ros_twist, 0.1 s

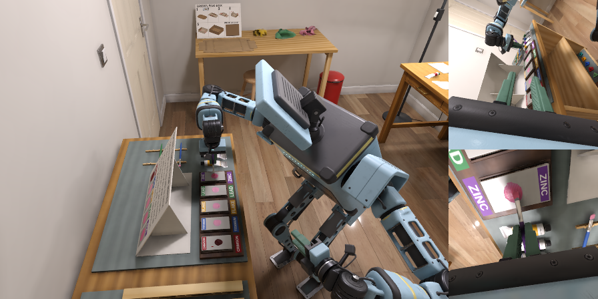R 376 -322 85, -9 -17 -98, 87 -49 0, 8. L 417 231 192, -13 -97 -21, -12 22 -97, 28. Base. Camera 887 565 972, -42 -65 -63, -83 55 -1

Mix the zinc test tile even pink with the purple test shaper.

right_twist: {linear: {x: -0.037, y: -0.014, z: 0.000}, angular: {x: 0.00, y: 0.00, z: 0.00}}
right_gripper: {position: 0.007}
left_twist: {linear: {x: 0.000, y: 0.000, z: 0.000}, angular: {x: 0.00, y: 0.00, z: 0.00}}
left_gripper: {position: 0.028}
cmd_vel: {linear: {x: 0.000, y: 0.000}, angular: {z: 0.00}}
